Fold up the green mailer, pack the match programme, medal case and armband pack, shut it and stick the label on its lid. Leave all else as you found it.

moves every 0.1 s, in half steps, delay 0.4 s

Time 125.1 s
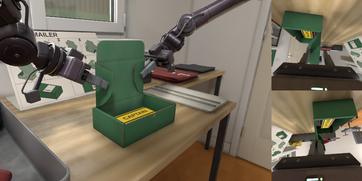C517 R509533404440550438572500430005e614453425 L483533377560550562428501569045e461464267

hold
hold
L500498500
hold
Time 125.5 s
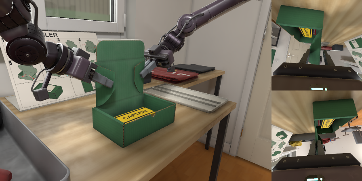C517 R509533404440550438572500430005e614453425 L485533378560550562428501569045e461465267

L500498500
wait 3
R501500496500500500533 L501498498500500500460
L501498498500500500460
L501498498502500501460
hold
L503500497500500500490
L503500499500500500483
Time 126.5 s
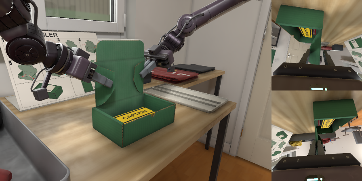C517 R509533404440550438572500430005e614453425 L484533379560550562428501570045e461464267

hold
hold
R516492513506500496500
R546482542514500486500
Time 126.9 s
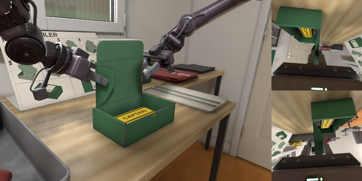C517 R509533404440550438572500430038e614453425 L484533379560550562428500570006e461464267

R554472560519500480500
R537468558520500476500
R509466549522498472500
R481464538519498469500
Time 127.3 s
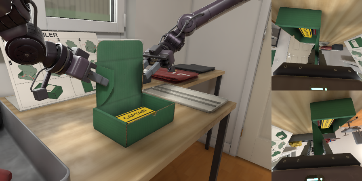C517 R512532407441553439572500431038e617450426 L484533379560550562428500570006e461465267

R463462524517498468500
R452464507518496466500
R451466489520496467500
R452470470519496469500e391456487
